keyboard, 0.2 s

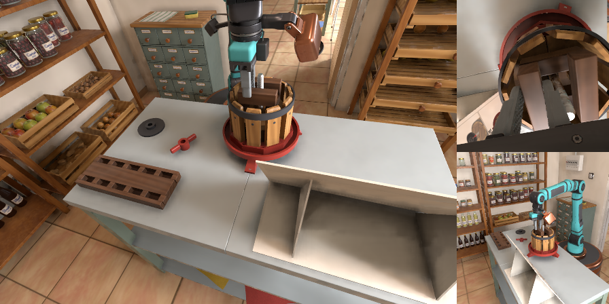R 20 297 479, 1 100 0, 31 0 95, 26. Camera 508, -8 74 67, 99 10 0

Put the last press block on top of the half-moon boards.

> f4 x3
